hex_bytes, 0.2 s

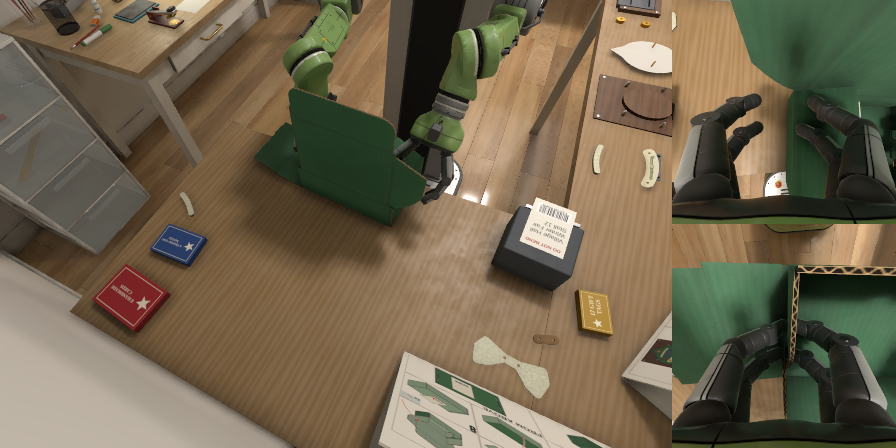R -83 646 582, -3 100 -5, 88 0 -47, 0, tips 18 -1 144, 18 13 145, -18 7 144, -18 -7 144. L 119 562 423, -36 79 -49, -86 -9 50, 51, tips 18 33 147, 18 -33 147, -18 -33 146, -18 23 144. Base. Camera 1463, -5 85 52, 100 6 0

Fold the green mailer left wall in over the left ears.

8048047FD800800800FFF8008008008008008008008008008008008007C588A8617F48AB7E698D800800800800800800800800800800829809800803802
